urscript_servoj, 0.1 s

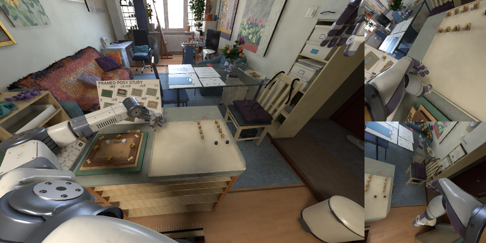R joints 125 30 -80 74 -94 98 -137, 590 -160 544, 0 0 -100, 100 0 0, 96, tips 15 -12 123, 21 106 124, 4 106 125, -13 107 122, -28 104 102. L joints 32 73 -37 106 62 -56 22, 538 392 94, -1 0 -100, -99 14 1, 31, tips 15 -24 124, 23 -70 126, 6 -70 125, -10 -40 66, -21 -40 59. Torso joints 718. Base. Head 25 41. Camera 125 36 598, 68 32 -66, 42 -91 0
servoj([2.1862, 0.5248, -1.4046, 1.2858, -1.6390, 1.7082, -2.3873]) # right
rq_move(0) # right
set_thumb([0.015, -0.012, 0.123]) # right
set_index([0.021, 0.106, 0.124]) # right
set_middle([0.004, 0.106, 0.125]) # right
set_ring([-0.013, 0.107, 0.122]) # right
set_little([-0.028, 0.104, 0.102]) # right
servoj([0.5647, 1.2696, -0.6523, 1.8571, 1.0896, -0.9760, 0.3829]) # left
rq_move(173) # left
set_thumb([0.015, -0.024, 0.124]) # left
set_index([0.023, -0.070, 0.126]) # left
set_middle([0.006, -0.070, 0.125]) # left
set_ring([-0.010, -0.040, 0.066]) # left
set_little([-0.021, -0.040, 0.059]) # left
set_torso([0.718])
set_base([0.000, 0.000, 0.0000])
set_head([0.4332, 0.7201])

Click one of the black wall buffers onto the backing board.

servoj([2.1858, 0.5262, -1.4043, 1.2861, -1.6388, 1.7077, -2.3878]) # right
servoj([0.6849, 1.0423, -0.6939, 1.8143, 0.8615, -1.1720, 0.5783]) # left
rq_move(175) # left
set_index([0.023, -0.070, 0.125]) # left
set_base([0.000, 0.000, -0.0002])
